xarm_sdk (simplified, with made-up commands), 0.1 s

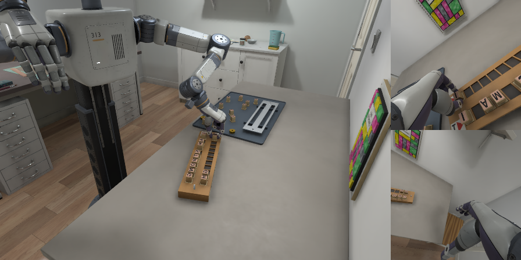R 469 -328 1262, 0 0 -100, 100 0 0, 96, tips 15 -12 123, 21 106 124, 4 106 125, -13 107 122, -28 104 102. L 517 197 906, 0 0 -100, -86 -51 0, 5, tips 16 -33 124, 16 -61 125, 7 -44 63, -11 -43 56, -22 -42 51. Base. Camera 1046 -487 1434, -59 63 -50, 73 69 1
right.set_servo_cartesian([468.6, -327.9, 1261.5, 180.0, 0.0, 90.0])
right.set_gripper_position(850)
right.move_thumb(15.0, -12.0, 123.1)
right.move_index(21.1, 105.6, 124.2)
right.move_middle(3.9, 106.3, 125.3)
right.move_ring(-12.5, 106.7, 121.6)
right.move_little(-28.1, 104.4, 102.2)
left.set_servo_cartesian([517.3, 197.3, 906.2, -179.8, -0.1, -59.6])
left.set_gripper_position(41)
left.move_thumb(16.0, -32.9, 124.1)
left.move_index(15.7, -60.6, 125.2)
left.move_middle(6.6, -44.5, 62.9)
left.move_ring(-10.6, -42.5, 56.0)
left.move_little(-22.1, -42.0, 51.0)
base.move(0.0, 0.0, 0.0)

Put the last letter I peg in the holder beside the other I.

right.set_servo_cartesian([469.3, -327.9, 1261.4, 180.0, 0.0, 90.0])
left.set_servo_cartesian([517.6, 197.4, 905.4, -179.9, 0.0, -59.6])
left.set_gripper_position(43)
left.move_thumb(15.9, -31.6, 124.1)
left.move_index(15.5, -62.5, 125.1)
left.move_middle(6.6, -44.6, 62.9)
left.move_ring(-10.8, -42.8, 55.7)
left.move_little(-21.6, -41.9, 50.9)
base.move(0.0, -0.1, 0.0)
